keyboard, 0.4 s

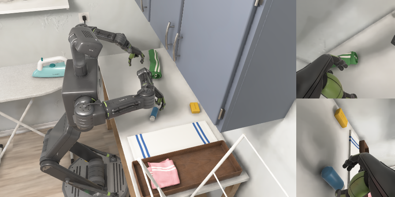R 87 1165 1166, -12 86 -49, 97 0 -25, 57, tips 15 10 125, 24 82 126, 6 83 125, -10 40 66, -22 39 60. L -45 1057 1483, -1 100 0, -89 -1 -46, 71, tips 15 -4 124, 23 -89 126, 7 -90 125, -10 -40 66, -21 -39 59. Base. Camera 1228, 2 68 73, 100 -4 0

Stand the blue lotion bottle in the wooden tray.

R> d1 f31 x12 thumb 0 4 0 index 0 -7 0 middle 0 -7 0
